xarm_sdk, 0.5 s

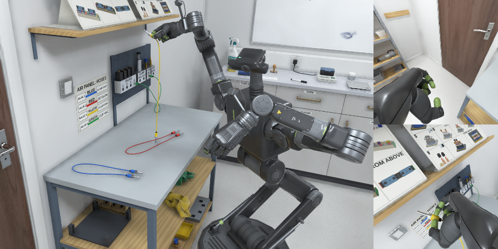R 423 -339 562, 85 -19 -50, -22 -98 0, 2, tips 18 34 107, 20 57 109, 7 45 62, -11 43 56, -22 42 51. L 462 279 283, 18 -45 -88, -93 -36 0, 13, tips 17 -27 106, 17 -67 107, 6 -44 74, -10 -40 66, -22 -39 59. Base. Camera 1009 1086 792, -45 -80 -39, -88 47 4
right.set_servo_cartesian([423.4, -339.4, 562.4, 179.8, -60.1, -12.6])
right.set_gripper_position(21)
right.move_thumb(17.9, 33.7, 106.6)
right.move_index(19.5, 56.7, 108.6)
right.move_middle(6.6, 45.3, 62.5)
right.move_ring(-10.5, 43.2, 56.0)
right.move_little(-22.0, 42.0, 51.0)
left.set_servo_cartesian([461.8, 278.6, 283.1, -179.9, -28.9, -68.8])
left.set_gripper_position(116)
left.move_thumb(16.8, -27.2, 106.2)
left.move_index(17.3, -66.8, 107.3)
left.move_middle(6.5, -43.7, 74.1)
left.move_ring(-10.0, -40.2, 65.8)
left.move_little(-21.7, -39.2, 59.3)
base.move(0.0, 0.0, 0.0)

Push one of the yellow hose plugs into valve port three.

right.set_servo_cartesian([423.3, -339.3, 562.5, 179.8, -60.1, -12.6])
right.set_gripper_position(0)
right.move_thumb(18.8, 40.7, 103.4)
right.move_index(20.4, 48.8, 104.3)
right.move_middle(6.6, 44.6, 63.1)
right.move_ring(-10.8, 43.5, 55.8)
right.move_little(-21.3, 41.2, 51.7)
left.set_servo_cartesian([461.8, 278.9, 283.0, -179.9, -28.9, -68.8])
left.move_thumb(16.8, -27.1, 106.2)
left.move_index(17.3, -66.6, 107.2)
left.move_middle(6.5, -43.7, 74.3)
left.move_ring(-10.0, -40.0, 65.1)
left.move_little(-20.9, -38.7, 59.4)
